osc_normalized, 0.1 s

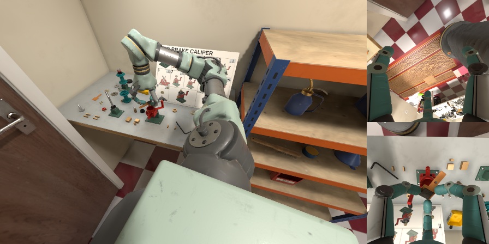R 377 -486 118, 0 0 -100, 92 -40 0, 30, tips 0 -24 132, 20 11 132, -19 10 132. L 327 356 243, 0 0 -100, 0 -100 0, 142, tips 0 82 147, 71 -41 147, -71 -41 147. Base. Head -68 46. Camera 53 -90 505, 26 -64 -73, -93 -37 0

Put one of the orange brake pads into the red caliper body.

[0.002, 0.000, -0.034, 0.001, 0.000, 0.006, 0.80, 0.000, 0.000, 0.000, 0.000, 0.000, 0.000, 0.000, 0.000, 0.000, 0.000, 0.000, 0.000, 0.000, 0.000, 0.000, -1.00, 0.000, 0.000, 0.000, 0.000, 0.000, 0.000, 0.000, 0.000, 0.000, 0.000, 0.000, 0.000, 0.000, 0.000]
